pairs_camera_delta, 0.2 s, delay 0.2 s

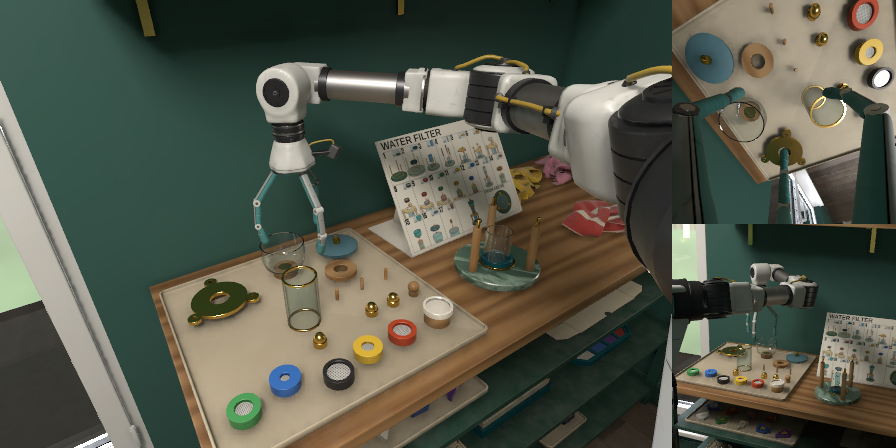R -72 22 854, 6 88 46, -40 45 -80, 131, tips 0 -72 200, 62 36 200, -62 36 200. Base. Camera 575, -6 -88 -47

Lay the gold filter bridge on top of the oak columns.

position x=-92 y=+24 z=+1 rotation rx=+0.3 ry=-0.2 rz=+0.2 grip=+1 thumb thumb_x=+0 thumb_y=+0 thumb_z=+0 index index_x=+0 index_y=+0 index_z=+0 middle middle_x=+1 middle_y=-1 middle_z=+0 | base forward=+0 left=+0 turn_left=+0.0
